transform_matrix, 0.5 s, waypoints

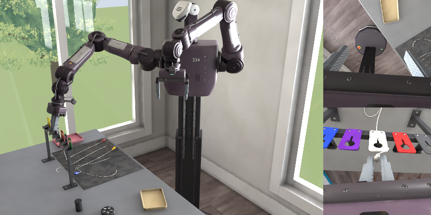R 309 -687 265, 23 -18 -95, 62 78 0, 13. L 439 -67 505, 0 0 -100, 0 -100 0, 110. Camera 1940 54 1049, -92 -10 -37, -11 99 0
right matrix: -0.745 0.625 0.235 0.309 0.597 0.781 -0.184 -0.687 -0.298 0.003 -0.954 0.265; gripper: 0.013
left matrix: 1.000 -0.001 -0.002 0.439 -0.001 -1.000 0.002 -0.067 -0.002 -0.002 -1.000 0.505; gripper: 0.110

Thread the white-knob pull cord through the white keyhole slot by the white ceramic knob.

right matrix: -0.745 0.624 0.234 0.312 0.597 0.781 -0.184 -0.688 -0.298 0.003 -0.955 0.264; gripper: 0.010
left matrix: 1.000 -0.001 -0.001 0.439 -0.001 -1.000 0.001 -0.067 -0.001 -0.001 -1.000 0.505
